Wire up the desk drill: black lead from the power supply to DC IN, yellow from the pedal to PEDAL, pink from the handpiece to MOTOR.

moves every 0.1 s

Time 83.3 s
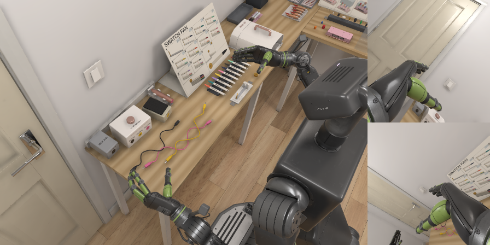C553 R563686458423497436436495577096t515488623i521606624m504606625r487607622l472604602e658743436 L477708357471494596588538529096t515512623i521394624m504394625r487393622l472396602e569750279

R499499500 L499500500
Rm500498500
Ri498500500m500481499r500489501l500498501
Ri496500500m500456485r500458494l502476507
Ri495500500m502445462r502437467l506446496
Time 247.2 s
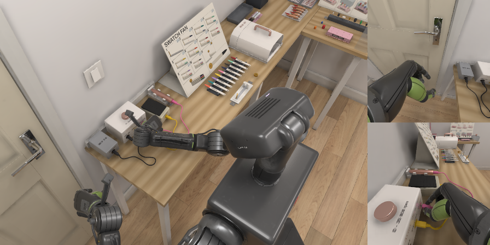C553 R462770449460580544573499568000t514536624i516556625m507545563r489543556l478542551e537741405 L430732353508580559599500486017t515476624i515430625m506457574r490460566l478461560e462725251

Rt507527488
R496500503
hold
R496499502
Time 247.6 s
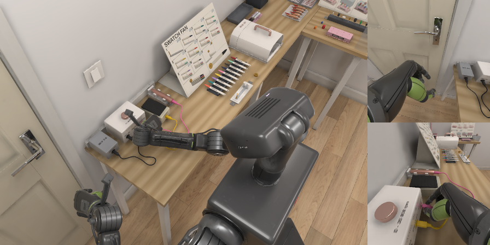C553 R461770449460580544573499568000t514536623i516556625m507545563r489543556l478542551e537741405 L430732353508580559599500486017t515476624i515430625m506457574r490460566l478461560e463725250

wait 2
R497499503500500501500t508526489
R497500505500501501500
R496501505
R496501503
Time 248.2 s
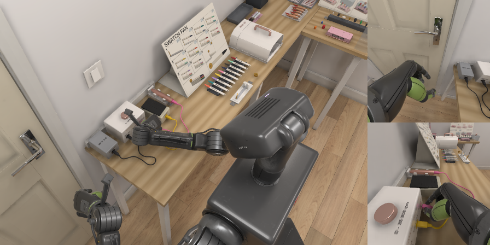C553 R461770450460580544574499567000t514536624i516556625m507545563r489543556l478542551e536741405 L429732352508580559599500486017t515476624i515430625m506457574r490460566l478461560e463725250

R495500502500500501500
R494499502
R495499503
R496499504t509526489
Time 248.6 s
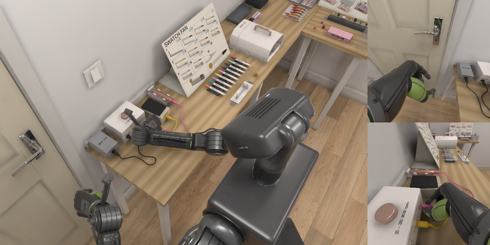C553 R461770450460580545574500567000t514536623i516557625m507545563r489543556l478542551e536740405 L430732352508580559599500486017t515476624i515430625m506457574r490460566l478461560e462725250

hold
R496500504
hold
hold
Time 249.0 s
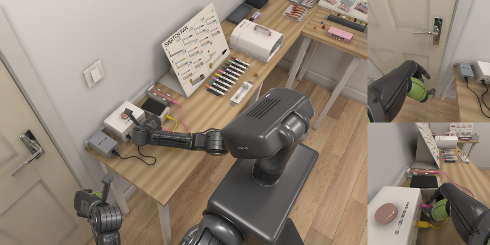C553 R461770450460580544574500567000t514536623i516556625m507545563r489543556l478542551e536740405 L430732352508580559599500486017t515476624i515430625m506457574r490460566l478461560e462725250

R496500505
R496500506t510526488
R496501505500499501500
R495501504
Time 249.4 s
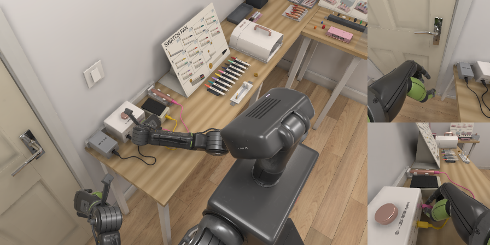C553 R461770450460580544574500567000t515536624i516556625m507545563r489543556l478542551e536741405 L430732352508580559599500486017t515476624i515430625m506457574r490460566l478461560e462725250

R495500503
hold
R497499503
R497500504
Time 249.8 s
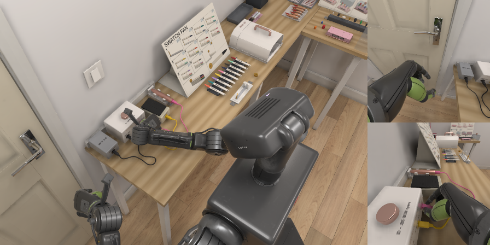C553 R460770450460580544574500567000t515536623i516556625m507545563r489543556l478542551e535740405 L430732353508580559599500486017t515476624i515430625m506457574r490460566l478461560e462725251

hold
Rt510526489
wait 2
R498500504501498500500
R498499503501497500500
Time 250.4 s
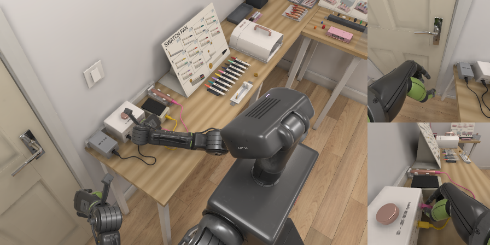C553 R460770450460580544574500568000t515536624i516556625m507545563r489543556l478542551e536741406 L430732352508580559599500486017t515476624i515430625m506457574r490460566l478461560e462725251

R501499503500495501500
R503499502500493501500
R503499501500494500500
hold
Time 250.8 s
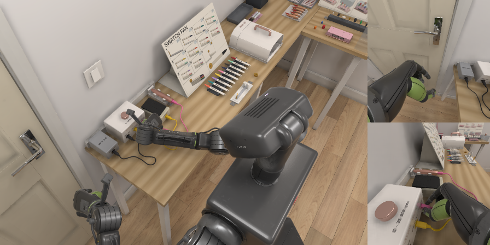C553 R461770450456580541568500574000t517535624i516555625m507545563r489543556l478542551e540743407 L429733353508580559599500486017t515476624i515430625m506457574r490460566l478461560e462725251

hold
Rt506522492i504477489
Rt502508498i501492497
Rt500499500i500501500
Rt500497500i499503500
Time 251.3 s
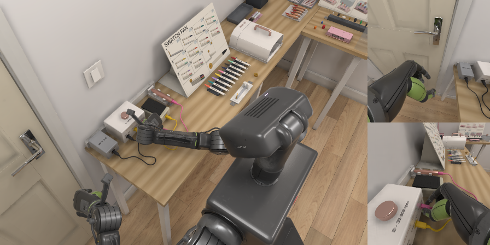C553 R461770451456580540567500574003t517533624i516557625m507545563r489543556l478542551e540743407 L429733353508580559599500486017t515476624i515430625m506457574r490460566l478461560e463725250

Rt501495500i500505500
Rt500492500i499510500m500500502r500500503l501499504
Rt499494500m500499507r500499504l500499503
Rt498497500m500499505r500498507l501498506
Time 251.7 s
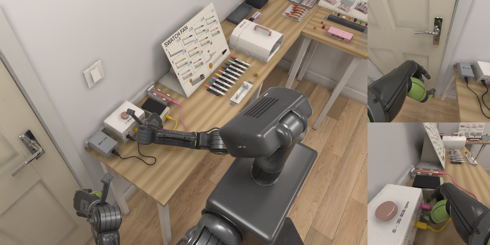C553 R461770451456580540567500574014t517526624i516566625m507544568r490542559l478541554e540743407 L429733353508580559599500486017t515476624i515430625m506457574r490460566l478461560e463725250

Rt498500500r500499504l500499502
Rm500499504r500501503l500500502
Rr500500502l500500502
R502496499
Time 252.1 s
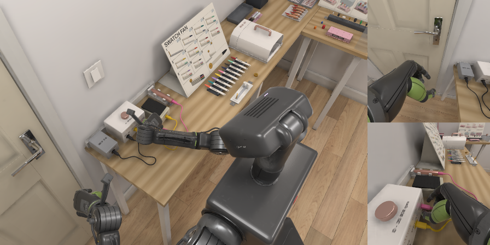C553 R461770451456580540567500574014t515526625i515568625m507542572r490541564l478540557e540743407 L429733353508580559599500486017t515476624i515430625m506457574r490460566l478461560e463725250

R504493498t500498500i500502500m500500502r500500502
R508487497m500501502r500500502l501500501
R512481494l501500501
R515476492500497500500r500499501l501500501e511503508
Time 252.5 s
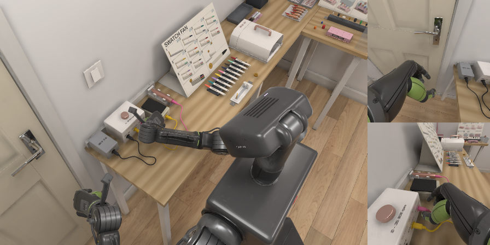C553 R464763448455580540567500575017t515524625i515570625m507543574r490541566l479540559e542744408 L429733353508580559599500486017t515476624i515430625m506457574r490460566l478461560e463725250

R518475492500494500500
R519478495500490500500
R518482496500486500500
R517484498500483500500
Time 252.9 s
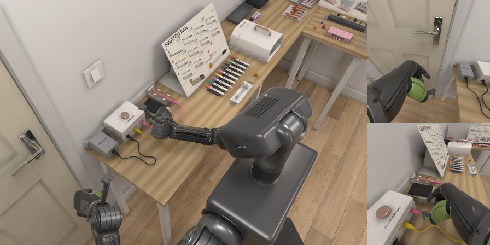C553 R471755445449580532553500585017t515524624i515570625m507543574r490540566l479540559e551746413 L429733353508580559599500486017t515476624i515430625m506457574r490460566l478461560e462725250

R517485498500481500500
R517485499500481500500e532499520
R516485499500481500500
R516485499500481500500
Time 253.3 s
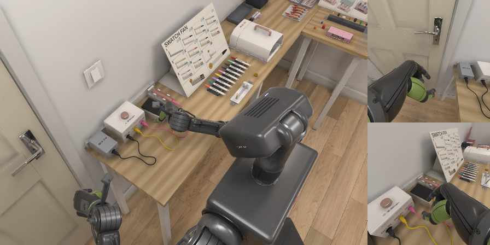C553 R477749444443580518530499595017t515524624i515570625m507543574r490540566l479540559e565746420 L429732353508580559599500486017t515476624i515430625m506457574r490460566l478461560e462725250

R516484499500481501500
R516485499500481501500
R516485499499481500500
R516485499499481500500e531485519
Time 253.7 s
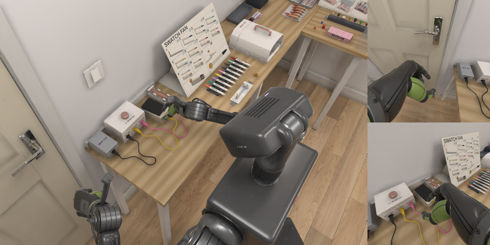C553 R484742443440580499498500600017t515524624i515570625m507543574r490540566l479540559e578743427 L429733353508580559599500486017t515476624i515430625m506457574r490460566l478461560e463725250

R516485499500482500500e532483519
R516484499500482500500
R515485499500481500500
R514486499500482500500
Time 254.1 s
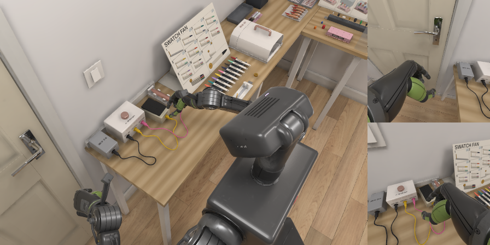C553 R491736442443580483471500596017t515524624i515570625m507543574r490540566l479540559e592735434 L429733353508580559599500486017t515476624i515430625m506457574r490460566l478461560e462725250

R513487499500485500500
R509490499500489501500
R506494499500493501500
R503496499
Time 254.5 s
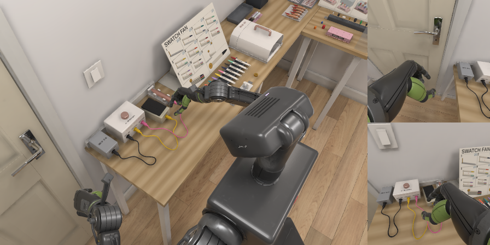C553 R494733441445580475457499590017t515524624i515570625m507543574r490540566l479540559e600729438 L430732353508580559599500486017t515476624i515430625m506457574r490460566l478461560e462725250

R501498499500499500500
hold
hold
R501499500
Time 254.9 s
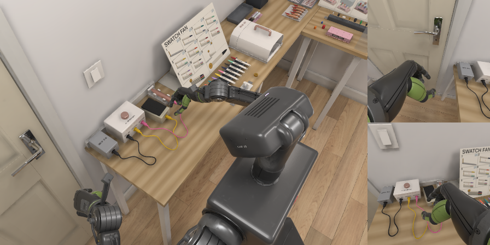C553 R494733441446580474457499590017t515524624i515570625m507543574r490540566l479540559e601728438 L429733353508580559599500486017t515476624i515430625m506457574r490460566l478461560e462725250

hold
hold
hold
hold
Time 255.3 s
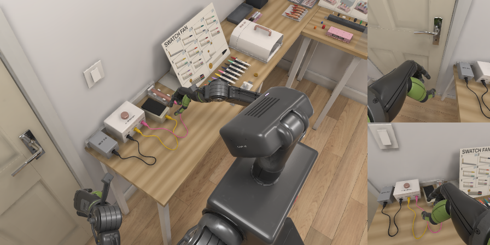C553 R494733441446580474457499590017t515524624i515570625m507543574r490540566l479540559e601728438 L429732353508580559599500486017t515476624i515430625m506457574r490460566l478461560e462725250

done
